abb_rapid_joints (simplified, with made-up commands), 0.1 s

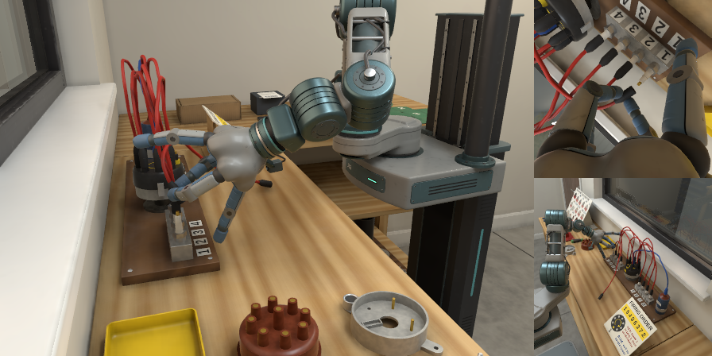R joints -25 -36 38 94 69 24 -51, 656 262 1001, 73 -44 -52, 46 88 -11, 9, tips 0 -13 157, 109 0 150, 0 15 157, -98 0 156. Torso joints 573. Base. Camera 755 963 1283, -32 -88 -36, -94 34 -2
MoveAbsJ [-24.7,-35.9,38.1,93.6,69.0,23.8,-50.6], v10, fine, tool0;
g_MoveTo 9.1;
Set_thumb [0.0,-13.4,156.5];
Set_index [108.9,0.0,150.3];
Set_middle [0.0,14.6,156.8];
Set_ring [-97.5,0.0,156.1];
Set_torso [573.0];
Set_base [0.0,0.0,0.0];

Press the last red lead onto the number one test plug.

MoveAbsJ [-24.2,-35.5,38.6,93.0,68.2,23.0,-50.8], v80, fine, tool0;
g_MoveTo 0.0;
Set_thumb [0.0,-0.5,149.4];
Set_index [109.5,0.0,150.5];
Set_middle [0.0,-5.6,144.5];
Set_base [0.1,0.0,0.0];
